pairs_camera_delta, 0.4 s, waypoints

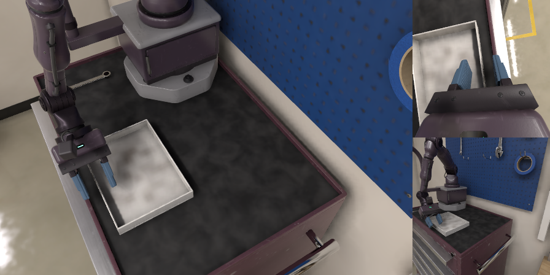R -212 95 712, 36 92 18, -87 40 -30, 44. Camera 1614, -1 -62 -79

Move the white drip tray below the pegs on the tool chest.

position x=+1 y=+2 z=+3 rotation rx=+0.0 ry=-0.1 rz=-0.1 grip=-12
